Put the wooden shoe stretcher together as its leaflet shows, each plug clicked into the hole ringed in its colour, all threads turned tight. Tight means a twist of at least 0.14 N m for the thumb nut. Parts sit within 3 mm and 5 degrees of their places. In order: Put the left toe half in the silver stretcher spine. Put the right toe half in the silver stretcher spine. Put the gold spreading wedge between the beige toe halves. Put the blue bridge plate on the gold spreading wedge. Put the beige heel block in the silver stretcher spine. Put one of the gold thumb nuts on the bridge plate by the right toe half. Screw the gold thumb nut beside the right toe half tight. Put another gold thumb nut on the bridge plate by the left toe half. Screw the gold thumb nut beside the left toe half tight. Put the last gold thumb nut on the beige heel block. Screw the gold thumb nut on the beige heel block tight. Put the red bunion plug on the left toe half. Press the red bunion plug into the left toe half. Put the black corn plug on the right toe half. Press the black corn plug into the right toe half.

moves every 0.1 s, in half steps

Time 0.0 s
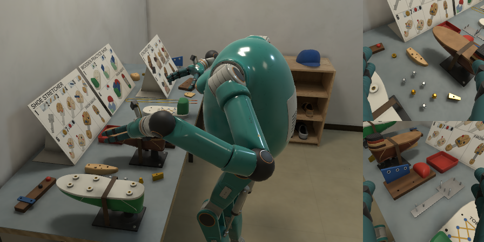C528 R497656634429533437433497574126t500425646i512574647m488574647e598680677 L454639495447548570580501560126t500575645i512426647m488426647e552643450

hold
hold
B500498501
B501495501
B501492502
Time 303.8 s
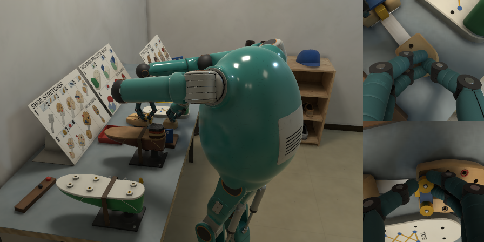C528 R455696623500600500405500531013t500484644i512512646m488517647e529634640 L491692616473582551588500548000t500506645i512497646m488498645e444629550

Rt500496500i500504500m500503500
Rt500494501i500509500m500505500
Ri500510500m500503500
Rt500497501i500509500
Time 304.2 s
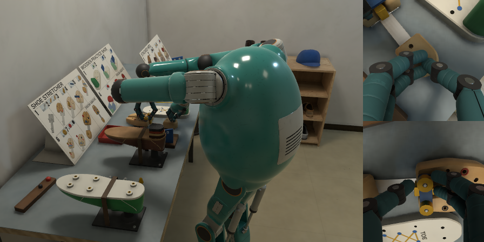C528 R455696624500600500405500532024t500479645i512519646m488521647e529634640 L491692616473582551588500548000t500506645i512497646m488498645e444629550

Ri500503501
Ri500499501
hold
R500498500
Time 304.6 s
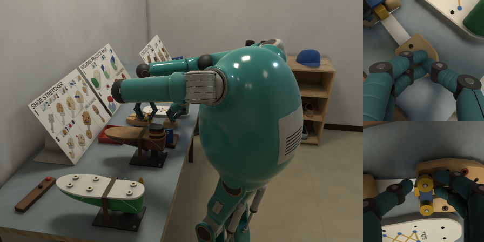C528 R455696624500600500405500532027t500478645i512522647m488522647e529634640 L491692616473582551588500548000t500506645i512497646m488498645e444629550

R500486500
R500474500
R498470500
R500472500
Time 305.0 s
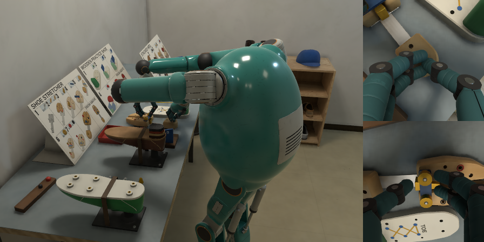C528 R455691624500600500405500532026t500478645i512521647m488522647e529632641 L491692616473582551588500548000t500506645i512497646m488498645e444629550

R500484500
R500496500
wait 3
R500500500
hold
R500500498
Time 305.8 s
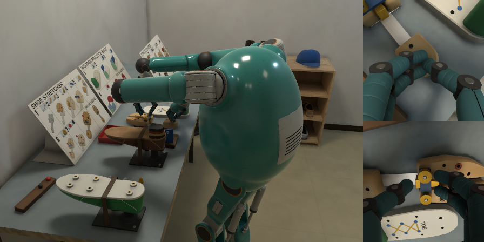C528 R455689624500600500405500532026t500478645i512521647m488522647e529631641 L491692616473582551588500548000t500506645i512497646m488498645e444629550

hold
hold
hold
R498494504492504503500t500504501i500494500m500495500 L502498500t500499500i500499500m500498501
R497486506482508506500e514498521 L502490500t500507501i500491501m500490502
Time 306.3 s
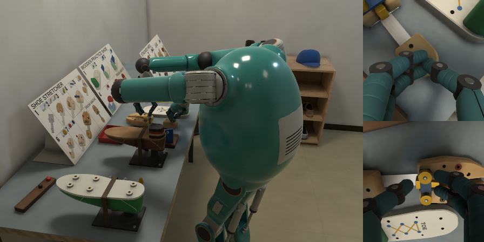C528 R455689624499600498405500533025t500478645i512520647m488521647e529631641 L491692616473582550588500548000t500506645i512497646m488498646e444628550

R492486517471512511500t500504500i500494500m500495500e521502528 L500478500t500515501i500483501m500482501
R484488526465516516500t500506500i500494500m500494500e525512530 L500466500500498500500t500517500i500481500m500481500
R483492530463518516500t500506500i500494500m500495500 L500450500503488492500
R483496528462518518500t500505500i500494500m500494500 L496436500506478481500t500506500i500493500m500493500
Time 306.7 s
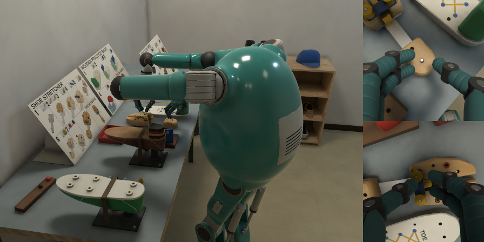C528 R452686628488596475410500543011t500485646i512513647m488514647e534633647 L491685616473582550586497551026t500522645i512479646m488479646e443625550

R481496530462518520500t500506500i500494500m500494500 L481418496513468469500
R481498530464518522500t500506500i500494500m500494500 L466408485518462458500
R481498528466518523500t500506500i500494500m500494500 L443418470523460453500
R480500526466518523500t500502499i500498499m500498499 L421438456527458451500e458482345
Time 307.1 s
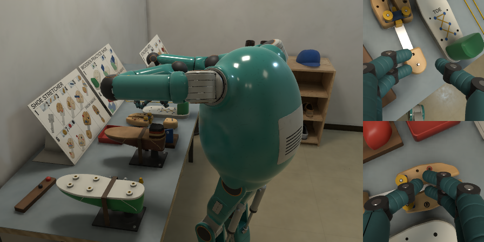C528 R448685633469583454416499555000t500492646i512506647m488508647e540639651 L484667613483582554565468569030t500524646i512477647m488477646e436620534

R482502526466516523500t500509496i500492497m500493497 L408460447529458451500e474486324
R484500526470516523500t500518490i500485492m500486493 L402474445532458455500e494488318
R488500521478514518500t500526484i500479488m500479489 L400484444530456459500
R491500515483510514500t500519488i500484491m500484492 L402488441528456463500
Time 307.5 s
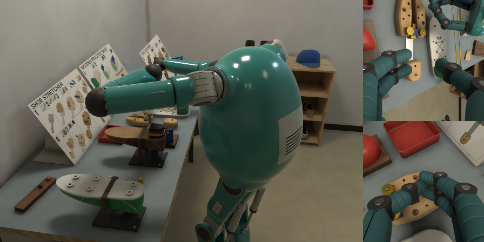C528 R444685638451566442423500564000t500498643i512502645m488502645e545646651 L464660602491573567525436573030t500524646i512477647m488477646e434616497

R495500507t500512494i500489495m500490496 L404492441525454467500
R496502502496502502500t500504498i500495498m500496499 L403496439521452470500
Rt500498500i500500501m500501500 L407496435517452472500
R500502498500500500500t500498500i500501500m500502500 L411496431516450474500e543444425
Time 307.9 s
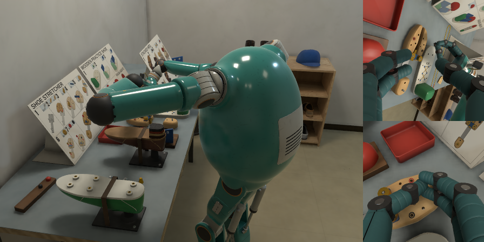C528 R443685639448561440425500566000t500496644i512502646m488503646e545647651 L443658589482565574483424563030t500524646i512477647m488477646e442609473

Rt500499500 L416498428514450477500e542440441
R502500500 L420498424512448477500e540440454
R502504500 L424502419512448475500
L429502417514448475500
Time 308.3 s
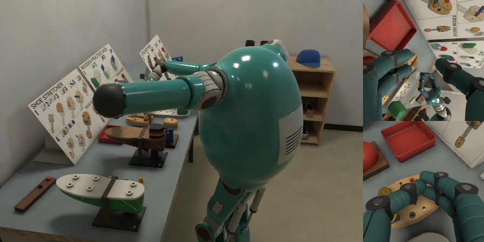C528 R443686639448561440425500566000t500495644i512503646m488504645e545647651 L426658573467564570448426543030t500524646i512477647m488477646e451596462

L433498412514446475500
L439504408511446473500
L442506405509442469500
Rm500499500 L446508405507440465500
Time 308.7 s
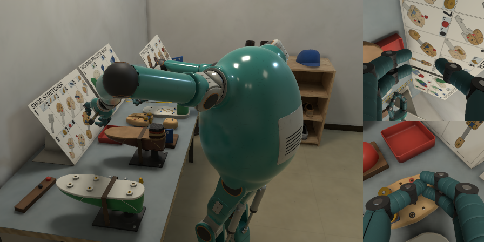C528 R443685639448561441425500566000t500495644i512503646m488504645e545647651 L412659553454567559423438511030t500524646i512477647m488477646e460580459

L451512408504440461500
L455516410500440460500
L460518418498440458500
L462522425496442458500
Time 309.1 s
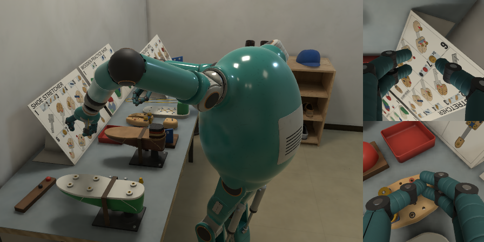C528 R443685639448561441425500566000t500495644i512503646m488504646e545647651 L401662534454580538412463472030t500524646i512477647m488477646e463573461

L467530433496446456500
L472542440494448456500
L475554452494446456500
L482568464494446456500
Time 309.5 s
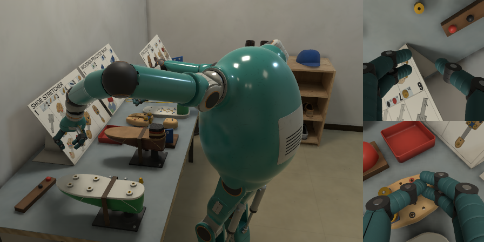C528 R443685639448561441425500566000t500495644i512503646m488504646e545647651 L395670521468593521419485443030t500524646i512477647m488477646e457584460

L490578477490446459500
L497582486488448463500e456612522
L500572496487454469500
L502558500488464477500
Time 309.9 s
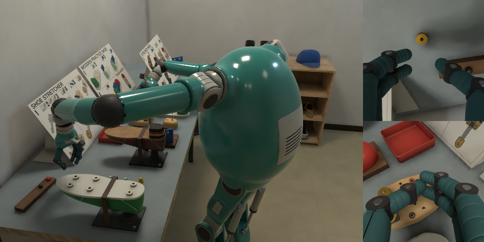C528 R443685639448561441425500566000t500495644i512503646m488504646e545647651 L394686517492599506445501417030t500524646i512477647m488477646e448607463

L502534502493480489500
hold
Rm500499500 L500500500498500500500
hold
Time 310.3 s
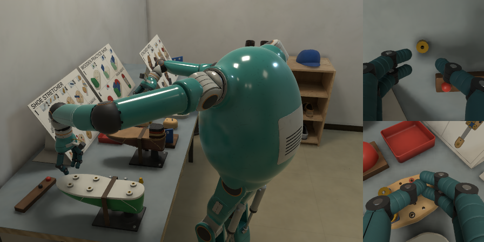C528 R443685639448561441425500566000t500495644i512503646m488504646e545647651 L394692517499600501456500410030t500524646i512477647m488477646e446612466

L500500500500500500500
hold
hold
L502518498
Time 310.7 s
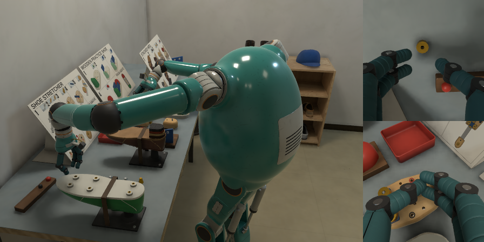C528 R443685639448561441425500566000t500495644i512503646m488503646e545647651 L394692517499600501456500410030t500524646i512477647m488477646e446612466

L504534498
L504544498500500498500
L502544498
L502540500
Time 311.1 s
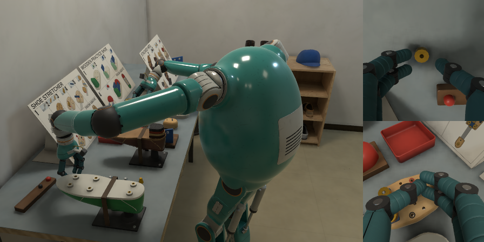C528 R443685639448561441425500566000t500495644i512503646m488503646e545647651 L395700516500600501456501410030t500524646i512477647m488477646e446617467

L500530500
Ri500499500 L502518500
hold
hold
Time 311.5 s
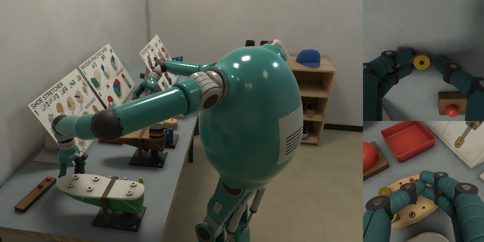C528 R443685639448561441425500566000t500495644i512503646m488503646e545647651 L395704517500600501456500410030t500524646i512477646m488477646e446619467

hold
Lt500492500i500508500m500508500
Lt500498500i500501500m500501500
Lt500494498i500504499m500504499
Lt500493498i500504499m500504499
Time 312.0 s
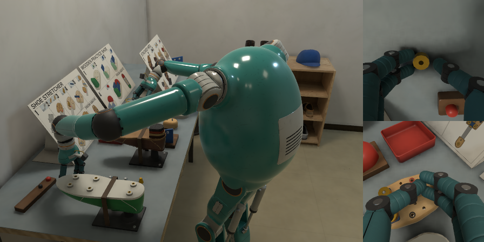C528 R443685639448561441425500566000t500495644i512503646m488503646e545647651 L395704516499600500456500410024t500521645i512480646m488480646e446619467

hold
L502502500
L502498498i500503500m500502500
L502492498i500504500m500502500
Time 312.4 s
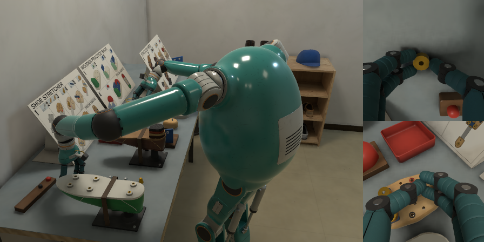C528 R443685639448561441425500566000t500495644i512503646m488503646e545647651 L395704517500600501456501410015t500516644i512483646m488484646e446619467

L500480500t500498499
L500472502t500497499i500504499
L500470500m500502500
L500472500
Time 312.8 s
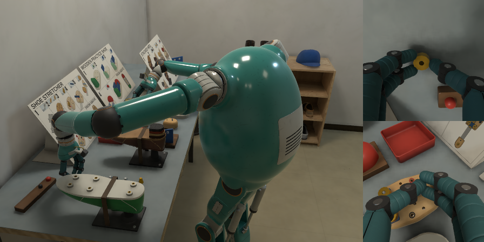C528 R443685639448561441425500566000t500495644i512503646m488503646e545647651 L395699516500600501456500410015t500516644i512483646m488485646e446616466

hold
L500494502
L500500500
hold
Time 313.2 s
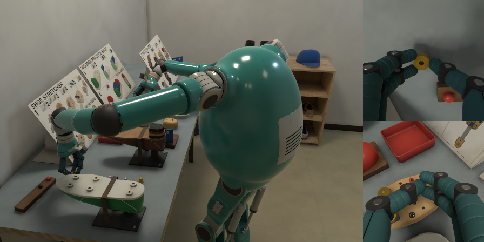C528 R443685639448561441425500566000t500495644i512503646m488503646e545647651 L395697517500600501456500410014t500516644i512483646m488485646e446615466

L500496500
L500474500500502500500
L500446502500504500500
L505420506500508500500
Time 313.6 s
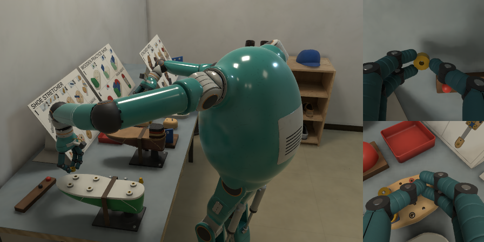C528 R443685639448561441425500566000t500495644i512503646m488503646e545647651 L395691516500600500455500411014t500516644i512483646m488485646e446611465

L514406515500510500500
L527406531500510500500
L541418548502510500500
L553438563502510498500
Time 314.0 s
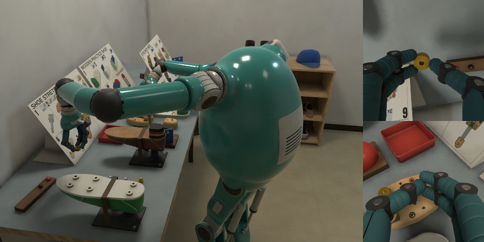C528 R443685639448561441425500566000t500495644i512503646m488503646e545647651 L402670524499600501447501415014t500516644i512483646m488485646e448602464

L559454572500510498500
L564470578500510498500
L566476580500510500500
L568482582500510498500
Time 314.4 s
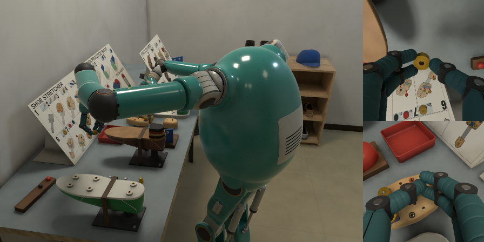C528 R443685639448561441425500566000t500495644i512503646m488503646e545647651 L416664541499600501441500419014t500516644i512483646m488485646e444604469

L568486582500510498500
L566492582502510498500
L566494582502510500500
L569496584500512500500
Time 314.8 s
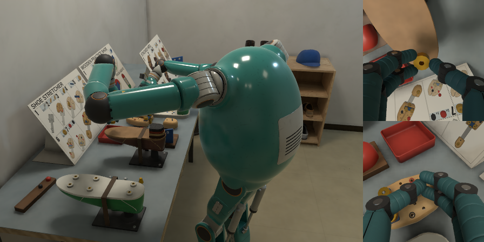C528 R443685639448561441425500566000t500495644i512503646m488503646e545647651 L431661559500600502435501424014t500516644i512483646m488485646e438612481

L569496584500512498500
L569498584502510498500
Rt500501500 L569500584502510498500e485510588
L568502582502510500500e487496592
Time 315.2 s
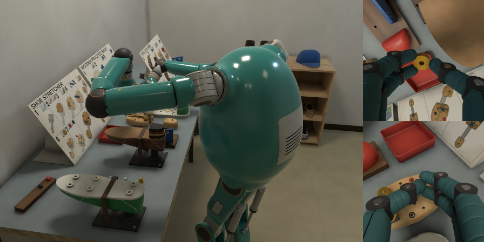C528 R443685639448561441425500566000t500495644i512503646m488503646e545647651 L446661576500600502429502430014t500516644i512483646m488485646e433618500

L568502582502510500500e493502595
L570506581500510498500e498502599
L569502584502510500500e506490598
L568508582502510500500e512498597
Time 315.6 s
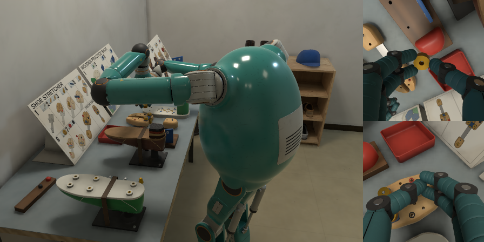C528 R443685639448561441425500566000t500495644i512503646m488504646e545647651 L461662594500600502424502435014t500516644i512483646m488485646e433617521

L568512582502510498500
L566518580500510498500
L566520580502510500500
L566532578502510500500
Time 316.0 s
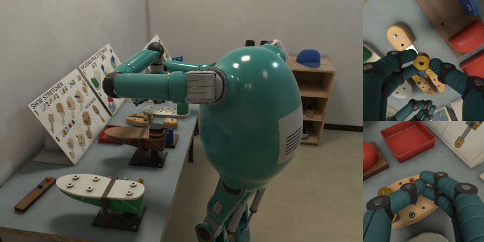C528 R443685639448561441425500566000t500495644i512503646m488504646e545647651 L476666611501600502419502441014t500516644i512483646m488485646e438619542

L559546570502510500500
L544568554502512500500t500497500i500505498m500502499
L530582537502510500500
L516578519502508500500
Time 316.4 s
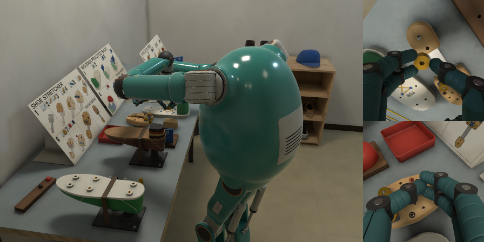C528 R443685639448561441425500566000t500495644i512503646m488504646e545647651 L485681622502600502415503447014t500516645i512484646m488486646e446627555

L505562506502506500500
L500536500
hold
hold
hold
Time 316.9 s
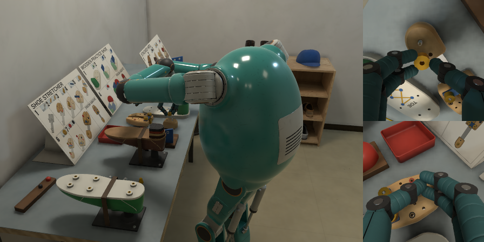C528 R443685639448561441425500566000t500495644i512503646m488504646e545647651 L485687622502600503414503449014t500516645i512484646m488486646e447631555

L507502491
L514504482
L516508482t500495498i500504499
L513510487
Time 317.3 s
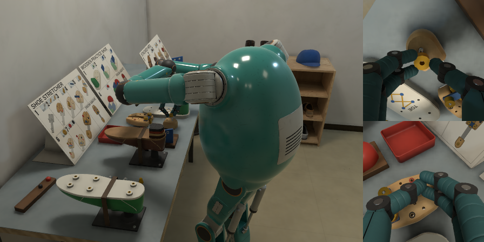C528 R443685639448561441425500566000t500495644i512503646m488504646e545647651 L487688619502600503414503449014t500516645i512484646m488486646e447632554

L507508493
L502506498
L500506500
L500506500
